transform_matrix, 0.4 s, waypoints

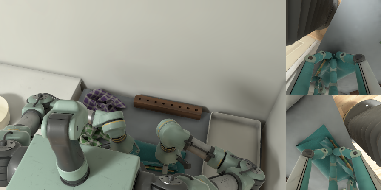R 350 -179 24, 3 0 -100, -51 86 -1, 2, tips 0 -12 141, 7 3 140, -6 3 140. L 343 -27 23, 0 -19 -98, 49 86 -17, 12, tips 0 16 145, 12 -7 144, -11 -7 144. Camera -302 -239 1205, 63 15 -76, 24 -97 0
right matrix: -0.861 -0.508 0.030 0.350 -0.508 0.861 0.000 -0.179 -0.026 -0.015 -1.000 0.024; gripper: 0.002; thumb: 0.000 -0.012 0.141; index: 0.007 0.003 0.140; middle: -0.006 0.003 0.140
left matrix: -0.872 0.490 0.004 0.343 0.480 0.855 -0.195 -0.027 -0.099 -0.168 -0.981 0.023; gripper: 0.012; thumb: 0.000 0.016 0.145; index: 0.012 -0.007 0.144; middle: -0.011 -0.007 0.144

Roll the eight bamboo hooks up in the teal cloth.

right gripper: 0.000; thumb: 0.000 -0.010 0.143; index: 0.005 0.003 0.141; middle: -0.004 0.002 0.141
left matrix: -0.872 0.490 0.004 0.343 0.480 0.856 -0.195 -0.027 -0.099 -0.168 -0.981 0.023; gripper: 0.000; thumb: 0.000 0.000 0.137; index: -0.007 0.004 0.132; middle: 0.008 0.005 0.132
